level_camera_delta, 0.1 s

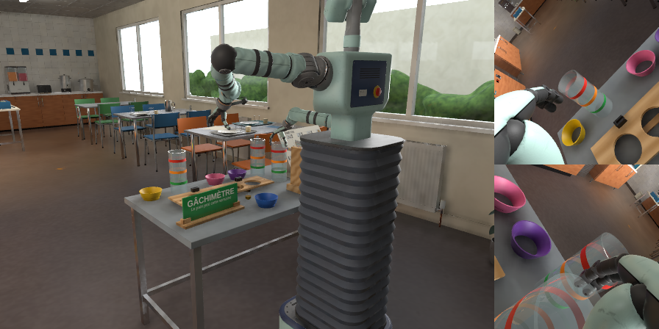R 174 409 2045, -1 100 0, -84 -1 55, 81, tips 9 -11 101, 18 82 104, 3 84 105. L -122 247 1581, 0 100 0, 64 0 -77, 81, tips 12 31 88, 18 -110 89, 3 -111 91. Base. Camera 621, 0 25 97, 100 1 0

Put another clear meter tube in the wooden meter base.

R500498499500500500486t504512502i499486501m500488500 L500500500t501500500i500501500m500501500 B500500500
